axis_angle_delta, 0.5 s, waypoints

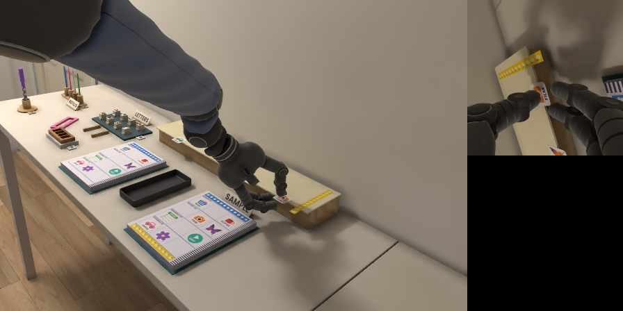R 941 -428 17, 68 -11 -72, -69 24 -68, 11, tips 0 -17 177, 15 16 179, -15 16 178. Camera 380 -1062 530, 51 74 -44, 84 -55 5

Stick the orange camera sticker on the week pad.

position: 0.3 -0.2 0.9; gripper: 1.1; thumb: 0.0 0.0 0.0; index: 0.0 0.0 0.0
